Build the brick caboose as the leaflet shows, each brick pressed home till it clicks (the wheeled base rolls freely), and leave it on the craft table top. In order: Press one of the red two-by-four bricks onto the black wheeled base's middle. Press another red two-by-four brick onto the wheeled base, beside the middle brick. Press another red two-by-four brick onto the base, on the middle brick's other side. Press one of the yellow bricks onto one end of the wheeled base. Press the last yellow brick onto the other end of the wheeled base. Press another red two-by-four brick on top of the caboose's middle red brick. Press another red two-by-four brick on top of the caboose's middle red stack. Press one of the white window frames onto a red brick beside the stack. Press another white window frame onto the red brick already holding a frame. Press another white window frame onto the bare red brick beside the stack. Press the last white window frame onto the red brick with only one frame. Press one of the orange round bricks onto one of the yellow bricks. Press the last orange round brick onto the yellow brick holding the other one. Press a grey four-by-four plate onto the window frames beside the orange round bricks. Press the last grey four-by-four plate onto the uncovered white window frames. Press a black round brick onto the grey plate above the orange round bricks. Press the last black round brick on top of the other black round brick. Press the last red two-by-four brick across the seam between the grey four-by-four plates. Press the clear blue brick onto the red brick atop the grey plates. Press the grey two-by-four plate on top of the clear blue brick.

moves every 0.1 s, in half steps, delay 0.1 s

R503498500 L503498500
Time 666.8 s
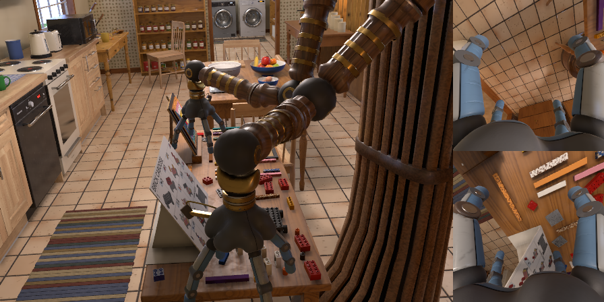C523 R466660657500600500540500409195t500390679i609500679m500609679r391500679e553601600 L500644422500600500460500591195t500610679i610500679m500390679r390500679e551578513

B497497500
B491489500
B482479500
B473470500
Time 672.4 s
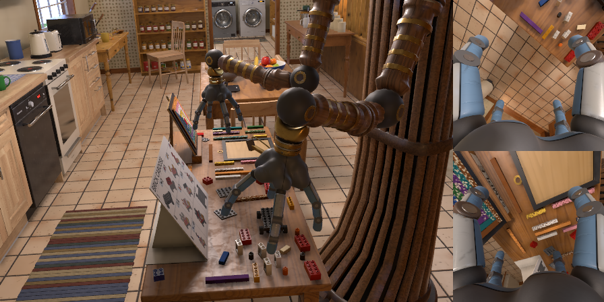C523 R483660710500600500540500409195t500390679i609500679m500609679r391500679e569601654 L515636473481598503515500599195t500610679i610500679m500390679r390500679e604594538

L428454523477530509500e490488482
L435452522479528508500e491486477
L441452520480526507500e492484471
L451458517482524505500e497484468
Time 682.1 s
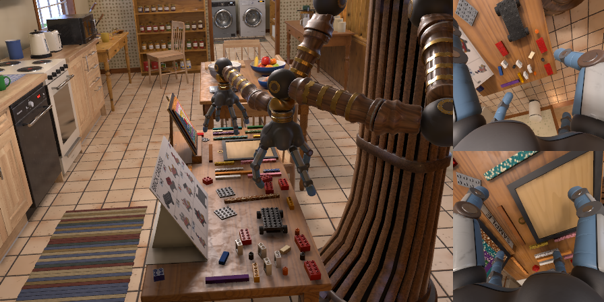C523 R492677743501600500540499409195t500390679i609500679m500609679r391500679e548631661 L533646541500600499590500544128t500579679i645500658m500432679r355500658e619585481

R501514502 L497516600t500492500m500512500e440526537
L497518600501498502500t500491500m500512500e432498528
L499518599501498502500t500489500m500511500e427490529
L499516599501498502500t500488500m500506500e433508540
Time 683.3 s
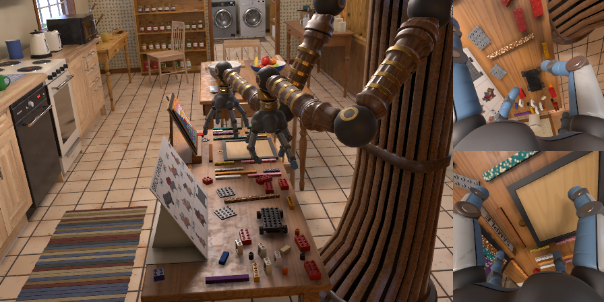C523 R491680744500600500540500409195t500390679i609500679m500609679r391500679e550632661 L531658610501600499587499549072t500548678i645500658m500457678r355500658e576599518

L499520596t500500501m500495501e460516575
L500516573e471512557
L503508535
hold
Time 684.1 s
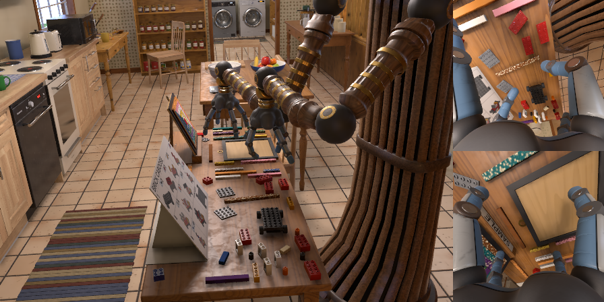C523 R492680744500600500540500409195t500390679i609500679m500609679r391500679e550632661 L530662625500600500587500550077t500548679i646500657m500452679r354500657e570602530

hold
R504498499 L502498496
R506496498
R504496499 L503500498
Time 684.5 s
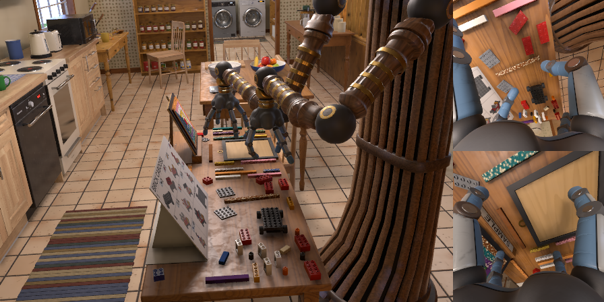C523 R492680744500600500540500409195t500390679i609500679m500609679r391500679e550632661 L530662625500600500587500550077t500548679i646500657m500452679r354500657e570602530

hold
hold
R503488500500506500500e499502506
R503476500500512500500e499502508
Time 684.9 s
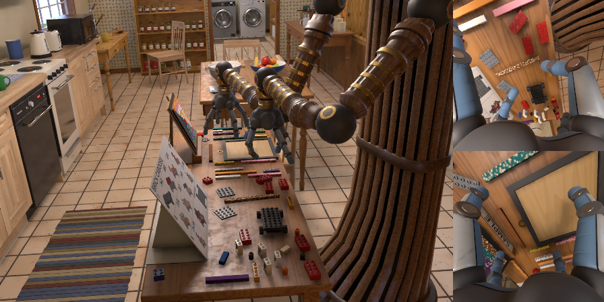C523 R492679744500600500539500408195t500390679i609500679m500609679r391500679e550632661 L530662625500600500587500550077t500548679i646500657m500452679r354500657e570602530

R503462500500518500500e495500511
R503452500500524500500e492500516
R502444506500530500500e484498519
R500454507500526500500e479492512 L502498499500498500500
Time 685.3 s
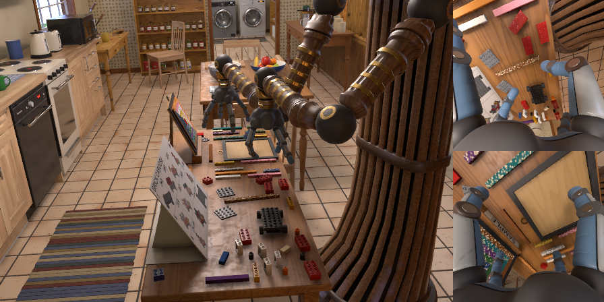C523 R492669745500600500522500402195t500390679i609500679m500609679r391500679e549632665 L530662625500600500587500550077t500548679i646500657m500452679r354500657e570602530

R502478503
R503494500498502501500
hold
R502498499 L504498499
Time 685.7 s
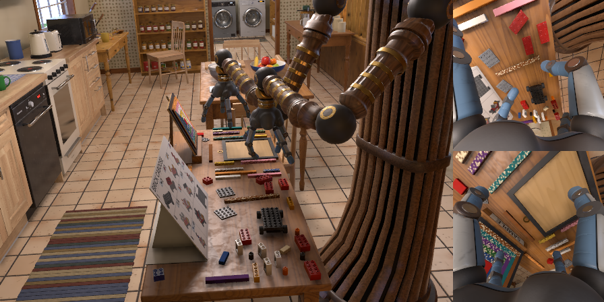C523 R492666745500600500516500401195t500390679i609500679m500609679r391500679e547632665 L530662625501600500586500551077t500548679i646500657m500452679r354500657e570602530

hold
hold
R512498528
R520498557501500502500
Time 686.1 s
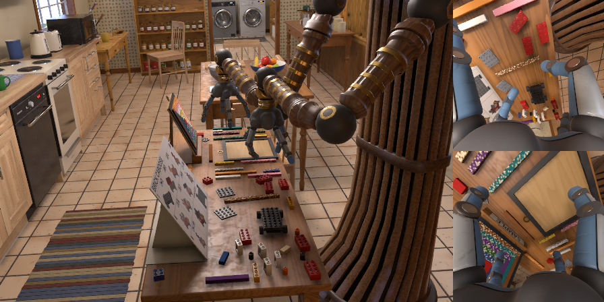C523 R492666748500600500517500401195t500390679i609500679m500609679r391500679e547632667 L530662625501600500586500551077t500548679i646500657m500452679r354500657e570602530

R525498570e478496538
R522498570e473492538
R524498569e474492540
R524498566e477492541
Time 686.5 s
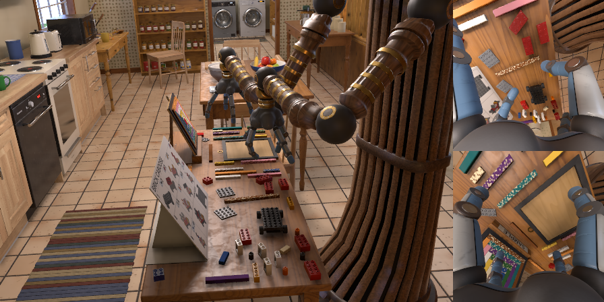C523 R497666763500600499516499401195t500390679i609500679m500609679r391500679e541630676 L530662625500600500586500551077t500548679i646500657m500452679r354500657e570602530

R524498566e480490541
R522494565503502500500e476486542
R512480555503516500500
R501464543503530500500
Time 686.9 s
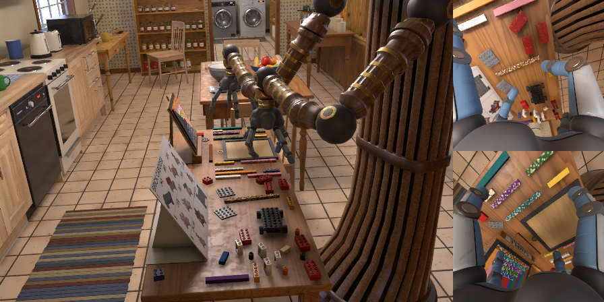C523 R501665777500600499511499401195t500390679i609500679m500609679r391500679e535627685 L530662625500600500586500551077t500548679i646500657m500452679r354500657e570602530

R495456535503536500500
R494456533502538499500
R495456535502538499500
R495456535501538502500e450456523
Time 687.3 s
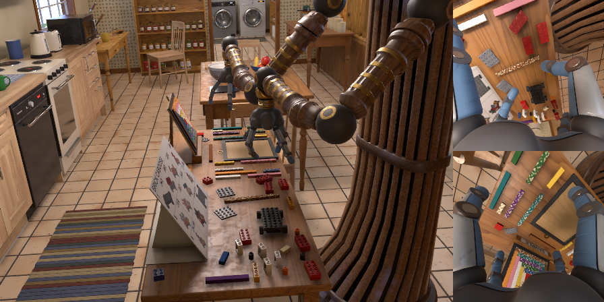C523 R499657784500600500487500401195t500390679i609500679m500609679r391500679e527621689 L530662625501600500586500551077t500548679i646500657m500452679r354500657e570602530

R496458537501536502500e453456523
R495458535502536499500e457454526
R495456535502536499500e445440519
R495456535500536500500e432420514
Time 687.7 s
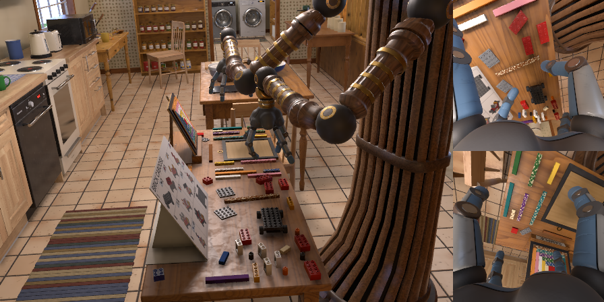C523 R498647794500600500456500410195t500390679i609500679m500609679r391500679e513608696 L530662625501600500586500551077t500548679i646500657m500452679r354500657e571602530

R495456535500538500500e432410514
R494456536502536499500e437404515
R495456535502536499500e444402518
R495456535502536499500e459418522
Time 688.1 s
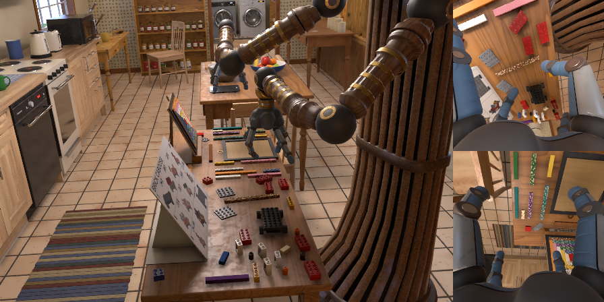C523 R496638802500600499432499427195t500390679i609500679m500609679r391500679e499587700 L530662625501600500586500551077t500548679i646500657m500452679r354500657e571602530

R495456535502536499500e475442527
R497460534502534499500
R499474520502520499500
hold
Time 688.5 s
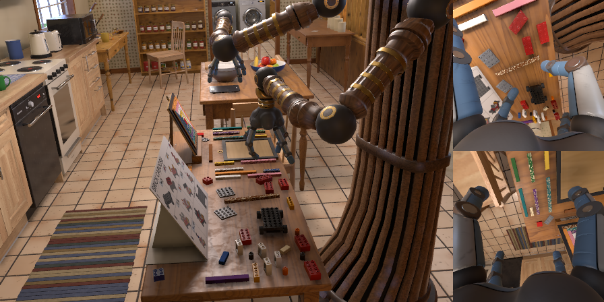C523 R495630809501600500417500444195t500390679i609500679m500609679r391500679e496577706 L530662625501600500586500551077t500548679i646500657m500452679r354500657e571602530

R500496497501500502500
hold
L503500500
R504498499 L502506510
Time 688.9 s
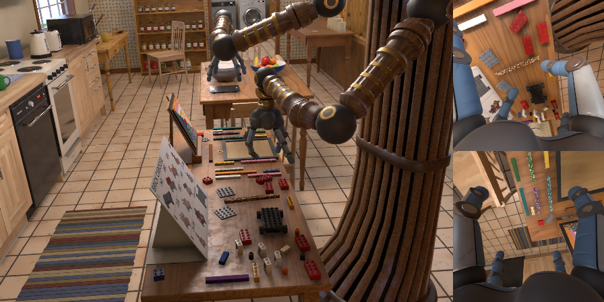C523 R495630809500600500417500444195t500390679i609500679m500609679r391500679e496577706 L530662625501600500586500551077t500548679i646500657m500452679r354500657e571602530

L501512526
L502520540
L500526552e481506545
L499532564501498502500e479506557
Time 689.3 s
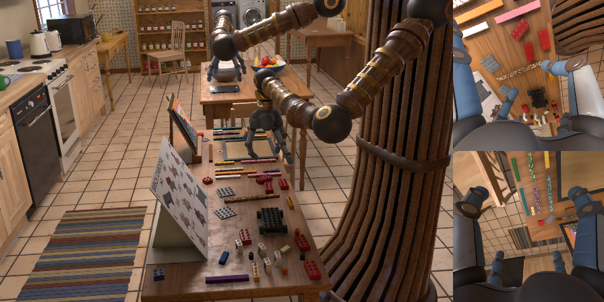C523 R495630809500600500417500444195t500390679i609500679m500609679r391500679e496577706 L530667634501600500586499551077t500548679i646500657m500452679r354500657e568604537

L500538573e480510565
L501542575e483512570
L501546570e488514567
L501556553502498503500e496516554
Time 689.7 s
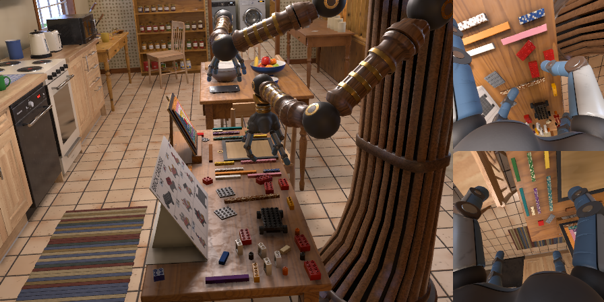C523 R495630809500600500417500444195t500390679i609500679m500609679r391500679e496577706 L529676650501600499586499551077t500548679i646500657m500452679r354500657e564606552

L501562533e505518538
L503556518e509516523
L505544507
L503530500501500502500
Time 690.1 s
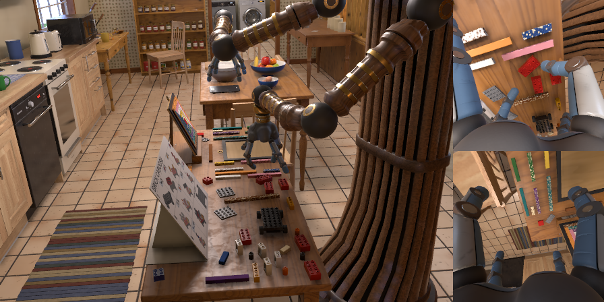C523 R495630809500600500417500444195t500390679i609500679m500609679r391500679e496577706 L529688655500600500585500552077t500548679i646500657m500452679r354500657e566610558

L502518499
hold
hold
hold
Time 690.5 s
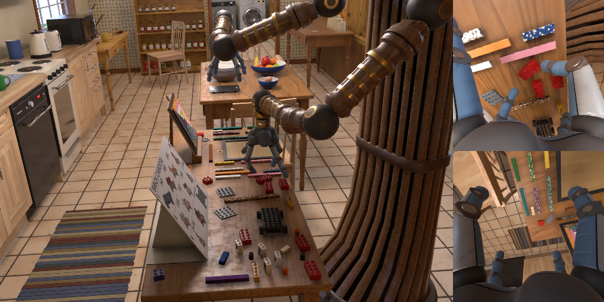C523 R495630809500600500417500444195t500390679i609500679m500609679r391500679e496577706 L529691655500600500585500552077t500548679i646500657m500452679r354500657e566610558

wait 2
L502506499
L503514498
L503522498
L502528496500498500500
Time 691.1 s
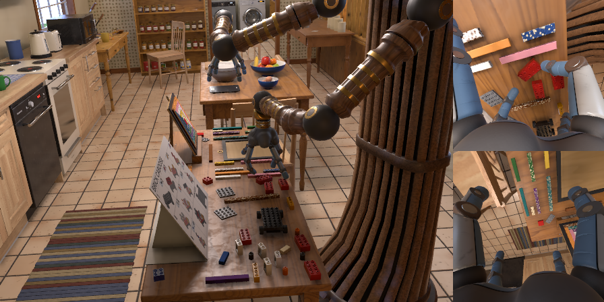C523 R495630809500600500417500444195t500390679i609500679m500609679r391500679e496577706 L529693655500600500585500552077t500548679i646500657m500452679r354500657e567612558

L502532496
L503532498e503504508
L504528499e502502506
L503520498e502504506
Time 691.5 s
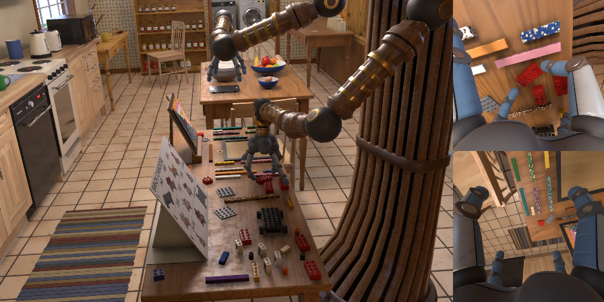C523 R495630809500600500417500444195t500390679i609500679m500609679r391500679e496577706 L529701655500600500585500553077t500548679i646500657m500452679r354500657e569613560

L503514498e503504505
L502508499501500502500e501502504
hold
hold
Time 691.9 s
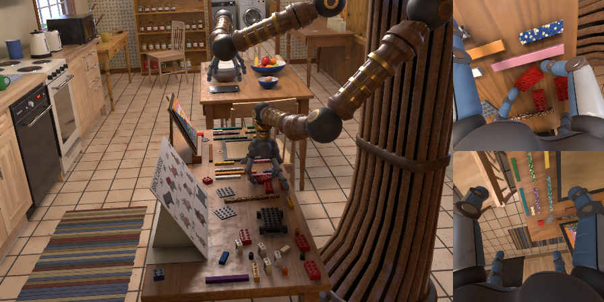C523 R495630809500600500417500444195t500390679i609500679m500609679r391500679e496577706 L529704655500600500585500553077t500548679i646500657m500452679r354500657e569614560

Lt500497500m500502500
Lt500492500m500508500
Lt500498500m500501500
Lt500494498i498500502m500510497r502500502
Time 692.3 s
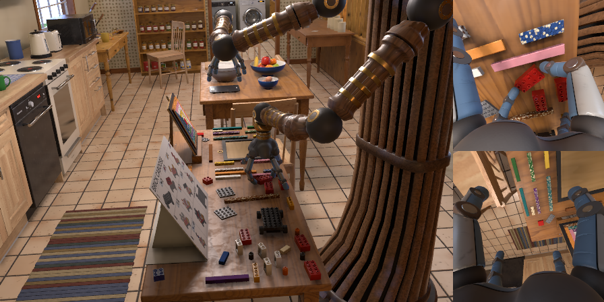C523 R495630809500600500417500444195t500390679i609500679m500609679r391500679e496577706 L529704655500600500585500553068t500543679i646500657m500456679r354500657e569614560

Lt500498500i499500500m500502500r501500500
Lt500496500m500504500
Lt500501501i501500499m500499501r499500499
Lt500492496i501500499m500513495r499500499
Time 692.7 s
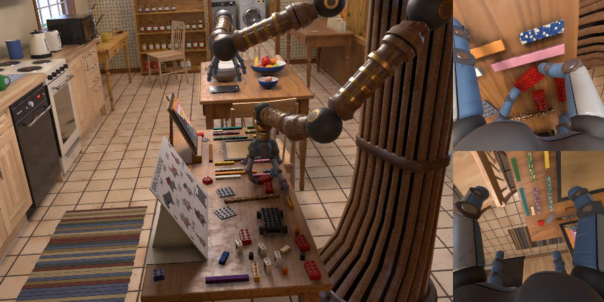C523 R495630809500600500417500444195t500390679i609500679m500609679r391500679e496577706 L529703655500600500585500553062t500541679i641500662m500459678r359500662e569614560

Lt500484492i499500501m500525489r501500501
Lt500479490i494500505m500530485r506500505
Li492500506r508500506
L504494499t500480492i492500506m500530486r508500506
